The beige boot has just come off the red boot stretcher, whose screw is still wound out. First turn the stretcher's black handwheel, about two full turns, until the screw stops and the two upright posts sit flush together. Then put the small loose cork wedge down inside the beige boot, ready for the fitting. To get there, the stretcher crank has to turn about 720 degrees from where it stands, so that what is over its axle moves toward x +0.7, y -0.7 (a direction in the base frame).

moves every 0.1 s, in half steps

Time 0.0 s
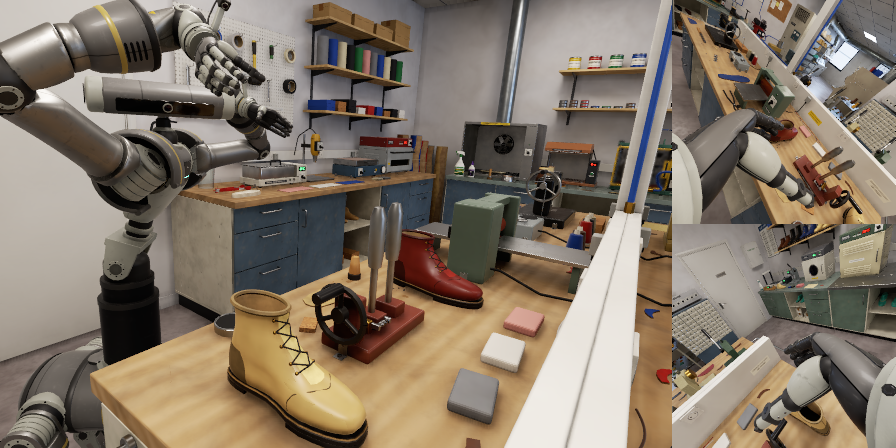C513 R462480422585552491482513403081t513490603i518589604m503590605r489590602l476588586e370487409 L454496550537536415414480454081t513510603i518411604m503411605r489410602l476412586e424520641

hold
R504508500e509510496 L504508500e508512498
R511526502501500503500e526534492 L509528501501500503500e527530493
R515544502500500504500e539560488 L513546501500500504500e547548491
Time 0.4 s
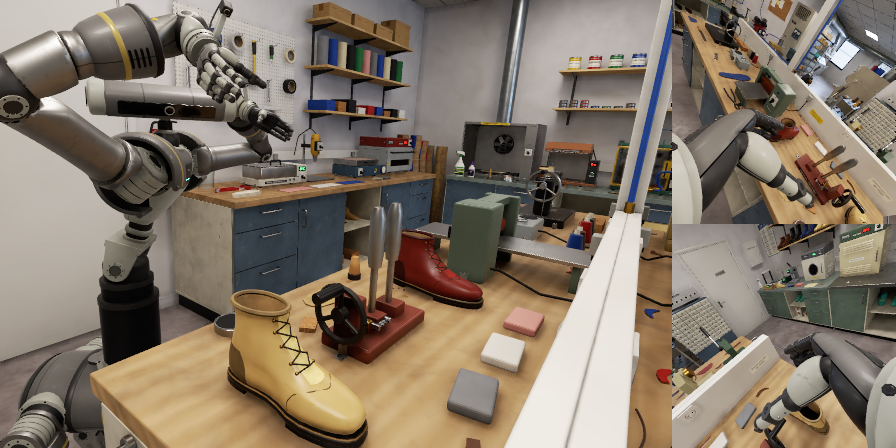C513 R463484422584554491482513403081t513490603i518589604m503590605r489590602l476588586e373490408 L455501550537537415414478454081t513510603i518411604m503411605r489410602l476412586e427523641

R513550501e540578487 L533564503498500508500e551566493
R503544499e533580487 L545578506497500512500e545576499
R489530498e528576491 L541572506499500513500e538568502
R482512499500500496500e520560493 L526546504499500509500e531542499
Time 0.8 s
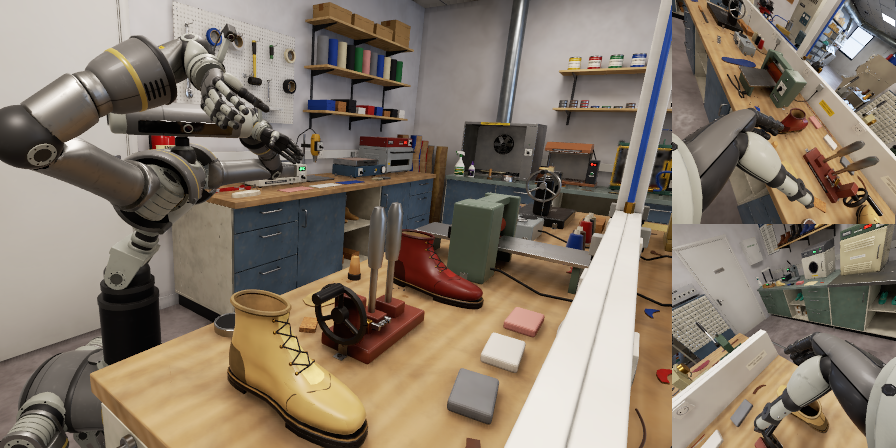C513 R464493422584554491482513403081t513490603i518589604m503590605r489590602l476588586e381507405 L464517551533539414416470454081t513510603i518411604m503411605r489410602l476412586e437538640

R485500498e509530496
Re504506498
hold
hold
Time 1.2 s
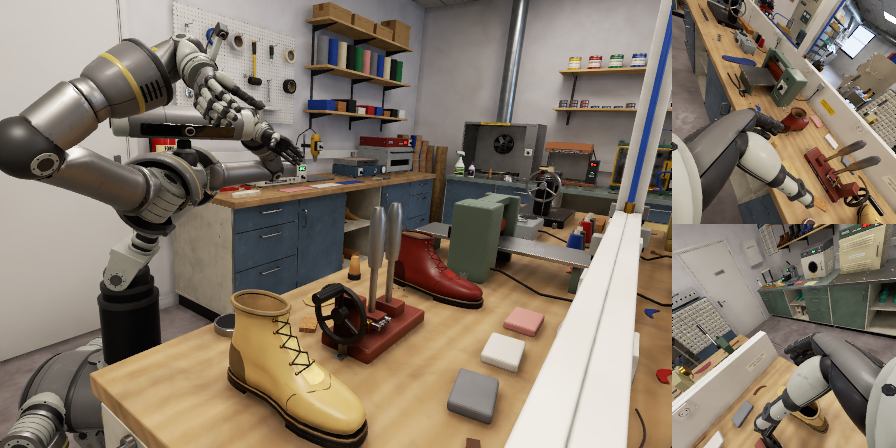C513 R461492422585552491482513403081t513490603i518589604m503590605r489590602l476588586e382511405 L463517551534539414416470454081t513510603i518411604m503411605r489410602l476412586e439540640

hold
R510510499497494510500t500503501i500497501m500497500r500497500l500498501e490492506
R511516497491486520500t500506501i500494501m500493500r500493500l500495503e478482513
R516520496485480529500t500509501i500491501m500491500r500491500l500493503e472476516
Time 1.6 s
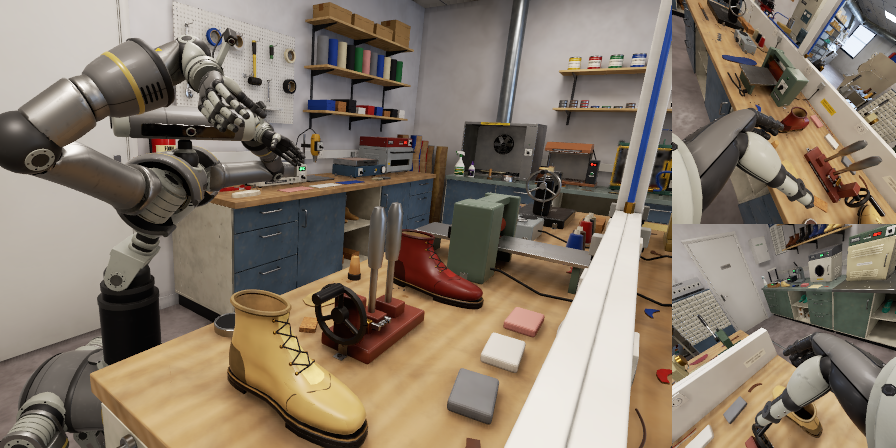C513 R464495421579561494488507401077t513494604i518584606m503585605r490585602l476584588e380509406 L464517551533539414417470454081t513510603i518411604m503411605r489410602l476412586e439540640

R524524495484472535500t500510500i500490500m500490500r500490500l500493503e471466522
R525526494483466541500t500510500i500490500m500490500r500490500l501493503e481468521
R522526494481464544500t500507500i500495500r500494500l500494502
R526528495481460544500t500510500i500495500r500494500l500494502
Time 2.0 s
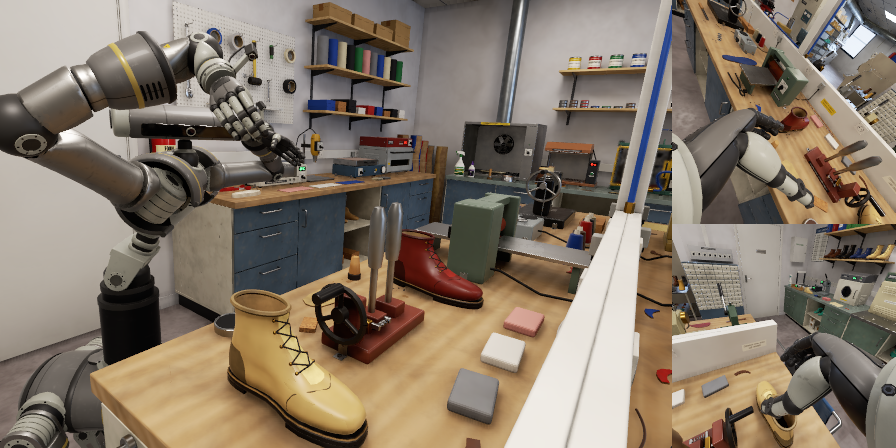C513 R468501421557582502514493401055t513506605i518573606m503574605r490574602l477575591e377503410 L464517551533539414417470454081t513510603i518411604m503411605r489410602l476412586e439540640

R528530496482458545500t500501500i500499500r500499500l500497501
R524528495483458544500t500502500i500497500m500496500r500497500l500497500
R523528497483456541500t500510499i500495500
R525530496484454539500t500501500i500499500m500499500r500499500l500500499
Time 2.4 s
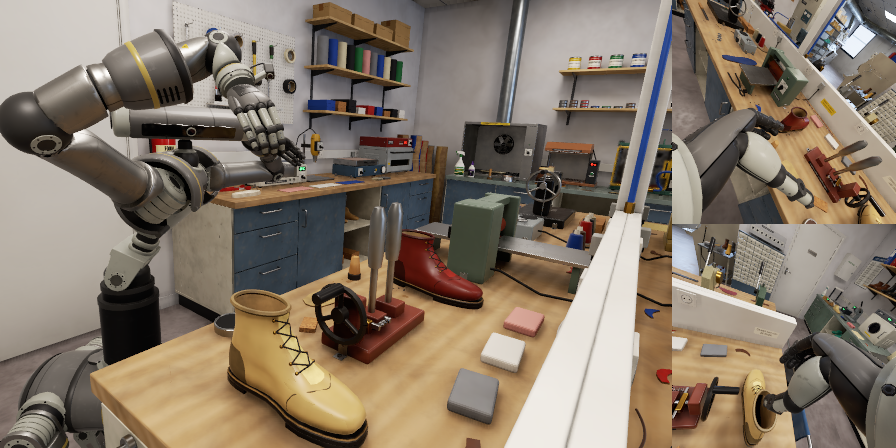C513 R473508420525597504549491413044t513513604i518569606m503570605r490571602l477571592e383502409 L464517551533539414417470454081t513510603i518411604m503411605r489410602l476412586e439540640

R526530495486452540500i500500499m500499500r500499500l500501500
R525528496488450540500i500501500
R522528499489450538500
R522530499490450536500l500499500
